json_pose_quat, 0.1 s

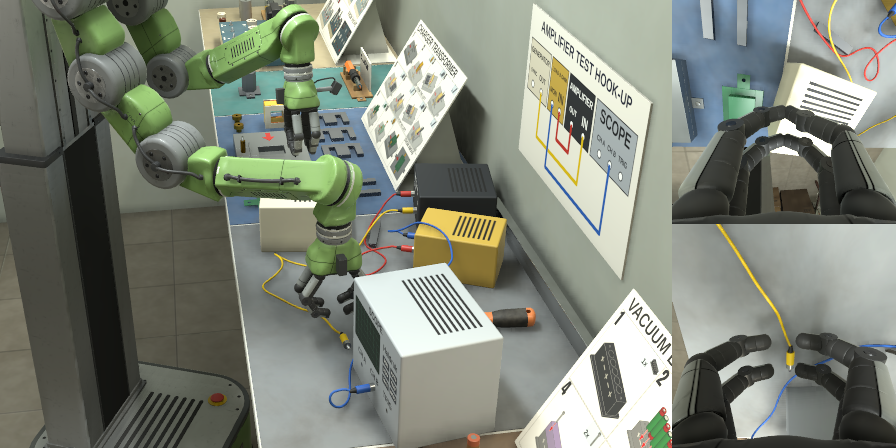R 546 -265 47, 0 -1 -100, 85 53 -1, 23, tips 18 -20 131, 18 20 131, -18 19 131, -18 -19 130. L 375 139 156, 9 -15 -98, 52 -84 18, 0, tips 18 6 142, 18 -4 143, -18 -4 142, -18 5 142. Base. Camera 906 -1637 1014, -22 84 -49, 97 25 0
{"right": {"position": [0.546, -0.265, 0.047], "rotation": [0.001, -0.487, -0.874, 0.003], "gripper": 0.023, "thumb": [0.018, -0.020, 0.131], "index": [0.018, 0.020, 0.131], "middle": [-0.018, 0.019, 0.131], "ring": [-0.018, -0.019, 0.130]}, "left": {"position": [0.375, 0.139, 0.156], "rotation": [0.086, 0.958, 0.274, 0.024], "gripper": 0.000, "thumb": [0.018, 0.006, 0.142], "index": [0.018, -0.004, 0.143], "middle": [-0.018, -0.004, 0.142], "ring": [-0.018, 0.005, 0.142]}, "base": [0.000, 0.000, 0.000]}

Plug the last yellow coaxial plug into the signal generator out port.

{"right": {"position": [0.548, -0.266, 0.042], "rotation": [0.001, -0.489, -0.873, 0.001], "gripper": 0.024, "middle": [-0.018, 0.020, 0.131]}, "left": {"position": [0.374, 0.139, 0.156], "thumb": [0.018, -0.007, 0.135], "index": [0.018, 0.017, 0.130], "middle": [-0.018, 0.016, 0.130], "ring": [-0.018, -0.015, 0.130]}}
